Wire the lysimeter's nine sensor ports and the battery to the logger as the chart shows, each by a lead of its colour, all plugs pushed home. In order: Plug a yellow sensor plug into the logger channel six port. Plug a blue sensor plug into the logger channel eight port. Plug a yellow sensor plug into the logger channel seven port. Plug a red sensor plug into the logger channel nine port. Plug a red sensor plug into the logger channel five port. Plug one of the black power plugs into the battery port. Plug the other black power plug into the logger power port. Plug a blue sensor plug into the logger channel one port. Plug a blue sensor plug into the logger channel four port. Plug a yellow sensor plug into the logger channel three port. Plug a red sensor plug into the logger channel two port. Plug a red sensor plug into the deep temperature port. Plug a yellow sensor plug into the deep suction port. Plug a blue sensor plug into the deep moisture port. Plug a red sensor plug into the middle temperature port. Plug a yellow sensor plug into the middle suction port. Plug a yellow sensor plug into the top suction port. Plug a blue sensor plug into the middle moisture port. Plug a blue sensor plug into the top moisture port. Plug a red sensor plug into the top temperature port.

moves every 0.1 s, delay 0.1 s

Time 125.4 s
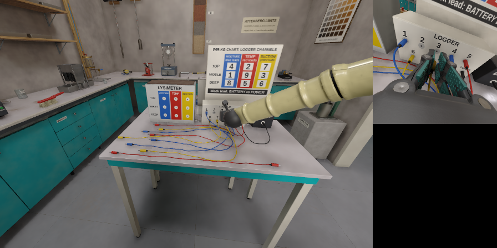C528 R558586446505535594600500494012e614501311

R501500513
R501500509
R501499507
R500499505
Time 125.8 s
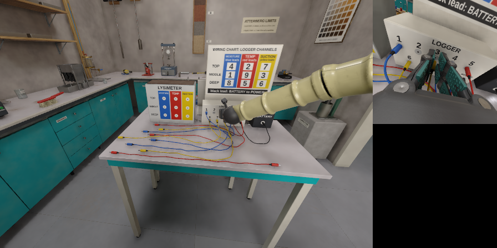C528 R559586453505535594600500494012e612503314

R500500504
R500500503
hold
hold
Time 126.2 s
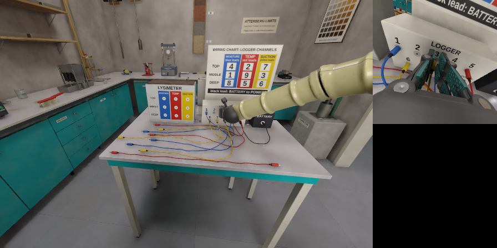C528 R559586455506535594600500494012e611503315

R500500506501501500500
R501500511501502500500
R501500513502501500500
R502501513
R501501511503500500500
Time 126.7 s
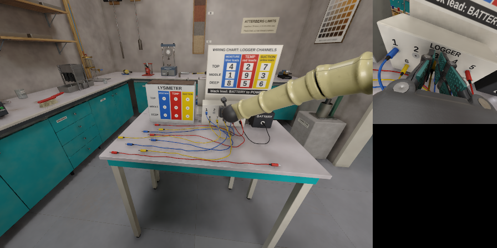C528 R559586457507535594600500492012e610504317

R500500509
R499499505501499500500
R499499501500498500500
R498499499500498500500
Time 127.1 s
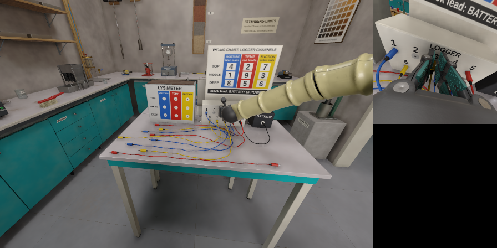C528 R559586457507535594600500492012e610504317

hold
R499499500
hold
R499499500500499500511
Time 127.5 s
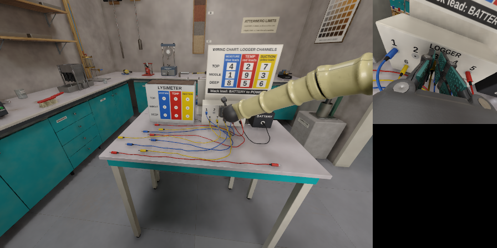C528 R559586457506535594600500493012e610504316

hold
hold
hold
R500498498
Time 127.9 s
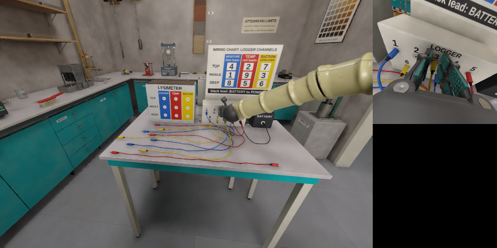C528 R559586457505535594600500494023e611504316

R498486488500501500500
R499475476500504500500e495475480
R508478459501512500503e491468475
R518489447500520500506
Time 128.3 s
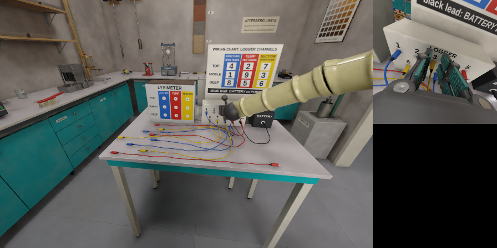C528 R559581452508535593600500492023e610499311

R526499442500525500500
R529503441500529499510
R531505440499532499500e474479490
R531505440499533499504e472481493
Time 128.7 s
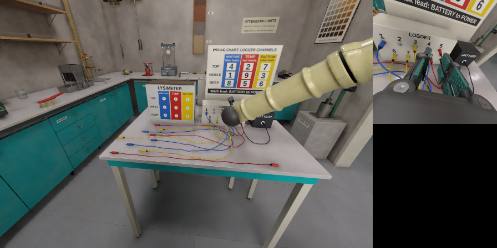C528 R568579428538534586591501459033e606488302

R530504440500534499500e474486496
R531505440500535499503e479491499
R530507439499534499500e484494500
R529509440499533499500
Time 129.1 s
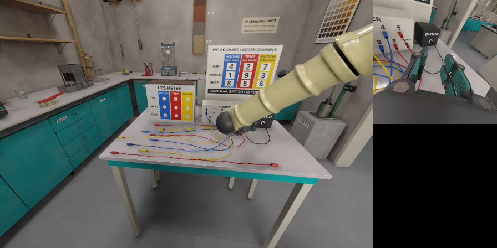C528 R582581402573534559563501422040e597482299

R526518443500530499500
R522528448500527499500
R516533459499520500500
R511532470499514500500
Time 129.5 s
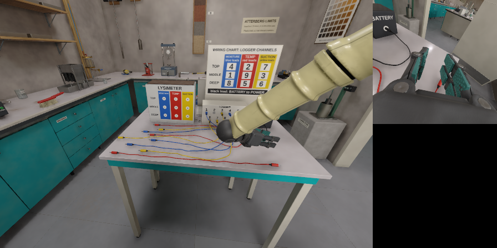C528 R593589378591534524525501403040e595482301

R508524483500508500500
R507516494
R504508498
R502503499
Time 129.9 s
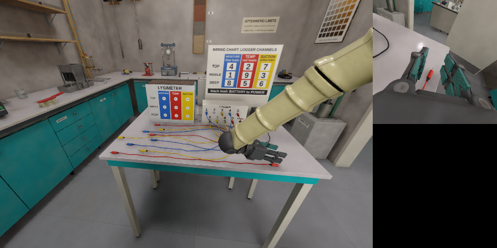C528 R597599369593534512513500401040e596487307

hold
hold
hold
R499510500500500500487
R499519500
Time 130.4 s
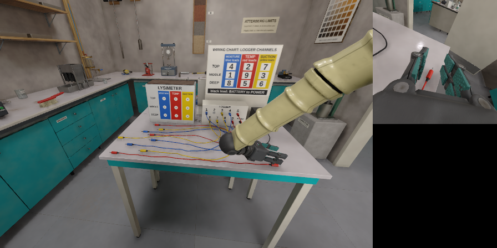C528 R598600369593535512513500401040e596487307

R499521501500499499500
R499516500
R499510499
R500506500
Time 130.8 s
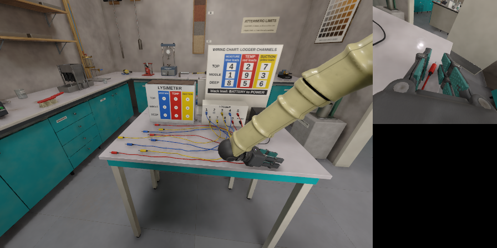C528 R597608369593534512513500401027e594492313

R500503500
R500502500500500501473
hold
hold
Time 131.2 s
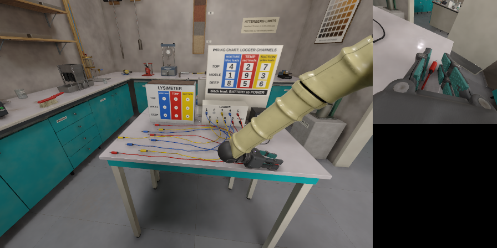C528 R597609370593534513513501401026e594493314

hold
hold
hold
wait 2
R499485498
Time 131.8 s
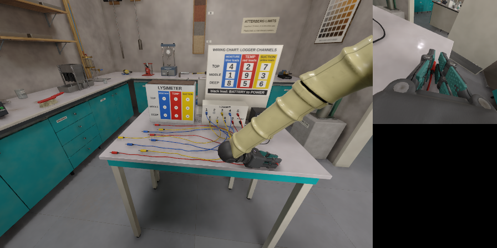C528 R597609370593534513513500401011e594493314

R497468499499498500500
R487458512500490500500
R476461528500482500500
R468472542500476500500
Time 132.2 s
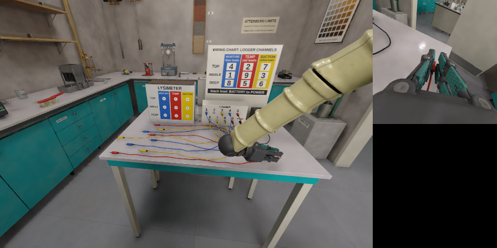C528 R595598371592534519520500402011e594486306

R464482549500472500500
R462487552500469500500
R461487552500467500500
R461487552500466501500
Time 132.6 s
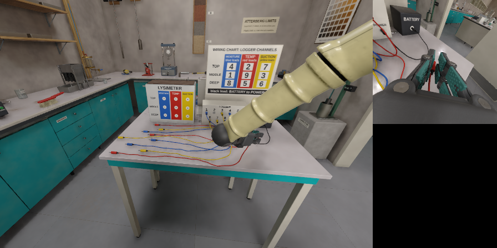C528 R580589391578534552555499417011e592482302

R461488552500465501500
R461489551500466501500
R461491551500468501500
R460496550501471501500e516516511
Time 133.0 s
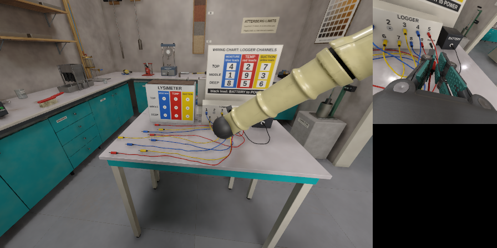C528 R563583414545535582588499452011e599484301

R461503548501475500500
R466509541500482500500
R474512533500490501500
R486510522500495501500
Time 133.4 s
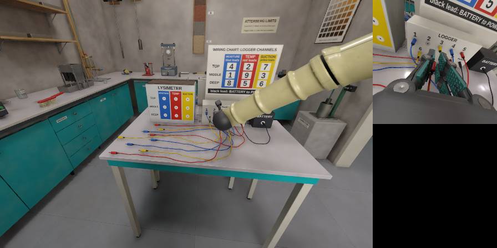C528 R547583434515534593599499484011e602491308

R496508514
R501505506
R500503502
hold
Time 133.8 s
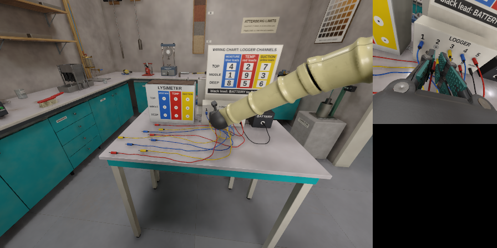C528 R544586441511535593599500489011e601495313

R499500500
R501500500
hold
hold
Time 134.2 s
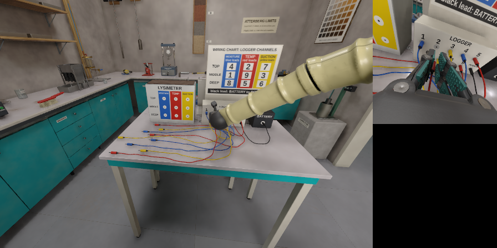C528 R544586441511535593599500489011e601496314

hold
R501499511
R503499522e493505509
R503500526e492506510
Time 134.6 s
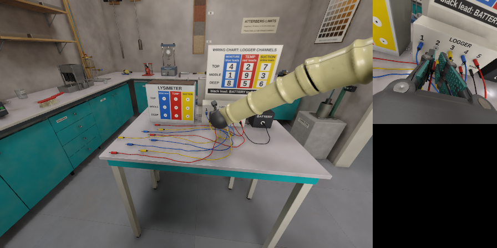C528 R545586444511535593599500488011e600496315

R503498524e494507509
R502498518e496507508
R501499513e497505506
R500500509e498504504
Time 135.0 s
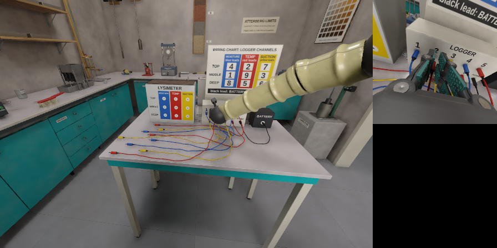C528 R546586453511535593599500488011e597499318

R501499507e498503503
R501499505e499502502
R501499504501500500500e499502502
R501500503e499502502
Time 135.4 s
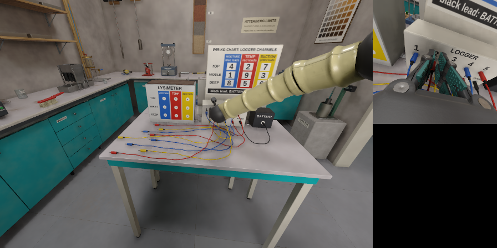C528 R546586456511535593599500489011e597500320

Re500501502
hold
hold
R501500506
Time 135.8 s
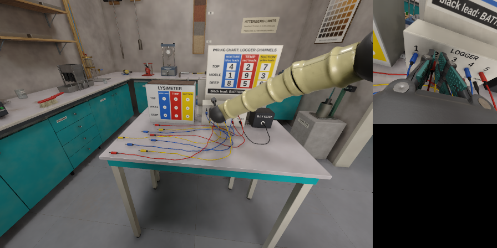C528 R546586456511534593599500489011e597500320

R502500511
R502500513502500500500
R503501514503500499500
hold
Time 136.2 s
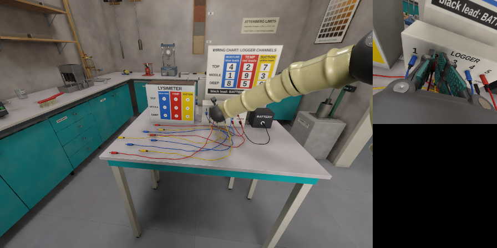C528 R547587459511534593599500489012e596501322

hold
R501500505501501500500
R500499500500500500500
R500499499
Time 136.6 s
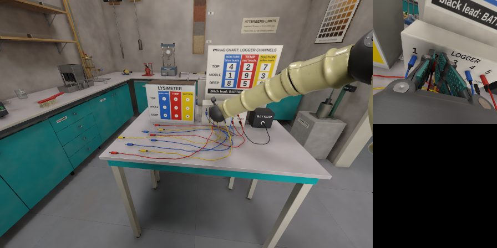C528 R547586459511535593599500488012e596501321

hold
hold
R500499500500501500512
hold
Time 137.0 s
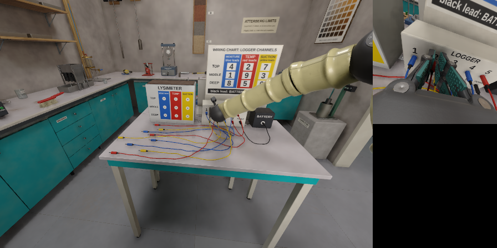C528 R547586459511534593599500489012e596501321

hold
hold
R499493493500499500500
R497479482500497500500
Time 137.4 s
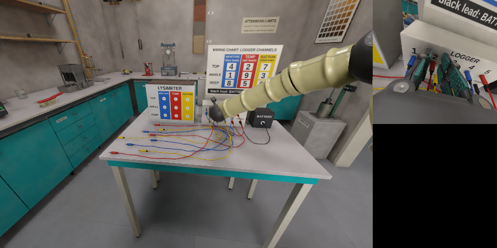C528 R547586459511534593599500488024e596501321

R483475479500492500500
R460484487500485500500e504494492
R441497500500479500505e502507505
R433503508500474500500e504520516
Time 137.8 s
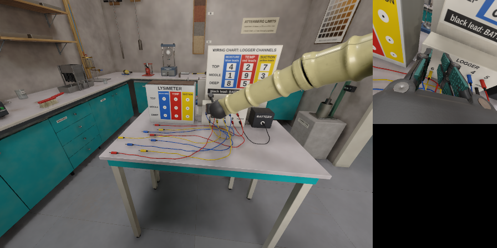C528 R535578452496534594600500504024e599496316

R432504509500471501509
R431505509499470501500
R431506510500469500503
R429505509500467500500
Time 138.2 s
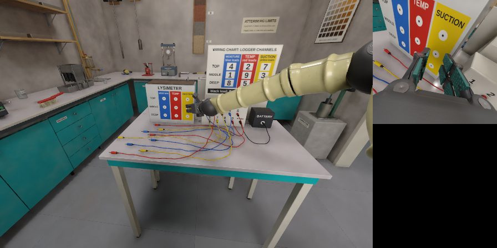C528 R505580456459535584590500544035e600507324

R431506509500468501503
R432506509500469501500
R434513508500471501500
R438523506500473501500e470565536
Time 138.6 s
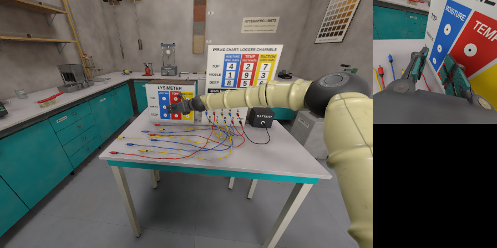C528 R476582460426535557561500579039e595526338

R448533505501478502500e469564531
R462537504501485502500e471553523
R474530502500491501500e479539514
R484519502e486523508
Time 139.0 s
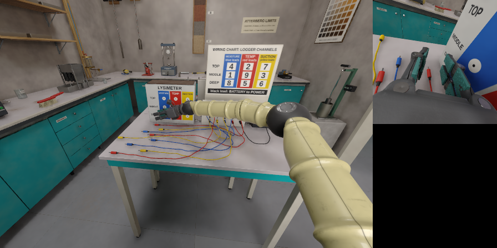C528 R457596462413535534537500593039e582550350

R492510502e493511504
R496504501e497506502
R499501500e499502501
hold
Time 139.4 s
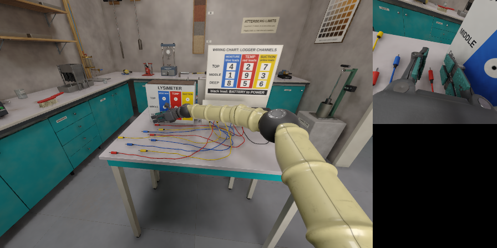C528 R453600463412535533535500594039e578556353

hold
R501500500
hold
hold
R502508501500500500487
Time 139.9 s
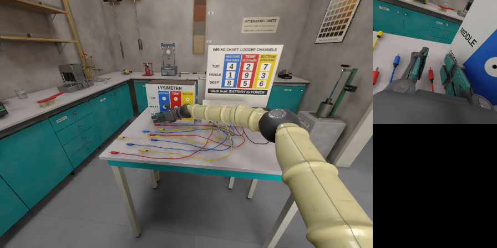C528 R454600463412534533535500594039e578556353

R504517502
R504519502
R502515501
R500509499
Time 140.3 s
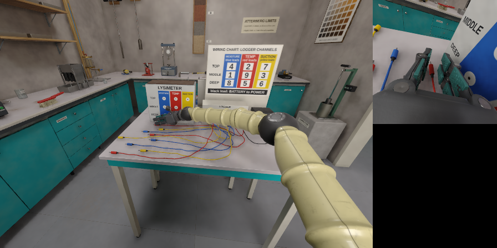C528 R455606464412535533535500594026e579560353

R500506499
R500503500
hold
hold
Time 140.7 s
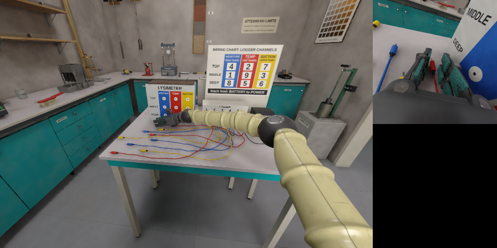C528 R455608464412534533535500594026e579562354

R500501500500499500474
hold
R500501500500500500500
hold
